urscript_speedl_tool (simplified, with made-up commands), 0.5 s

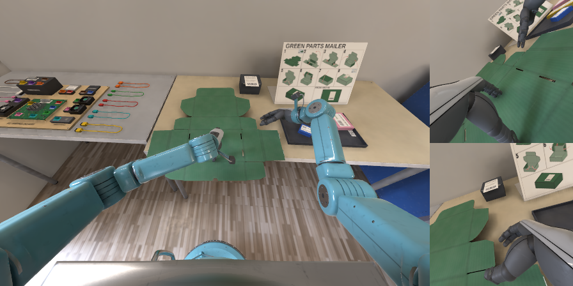R 224 460 491, -83 56 3, 31 41 86, 62, tips 15 8 125, 21 86 126, 4 85 125. L 12 497 372, 4 98 18, -21 19 -96, 96, tips 12 13 122, 21 -101 126, 3 -107 125. Base. Head 0 52. Camera 1317, 0 79 62, 100 0 0

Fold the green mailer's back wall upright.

right: speedl(in_tool([0.047, -0.031, 0.075, 0.18, 0.18, 0.17]), a=5)
right: rq_move(90)
right: set_thumb([0.000, 0.000, 0.000])
right: set_index([0.000, 0.000, 0.000])
right: set_middle([0.000, 0.000, 0.000])
left: speedl(in_tool([0.002, 0.001, -0.006, 0.20, -0.03, 0.01]), a=5)
left: rq_move(0)
left: set_thumb([0.004, -0.003, 0.001])
left: set_index([0.000, 0.000, 0.000])
left: set_middle([0.000, 0.000, 0.000])
set_base([0.000, 0.000, 0.000])
set_head([0.00, 0.00])
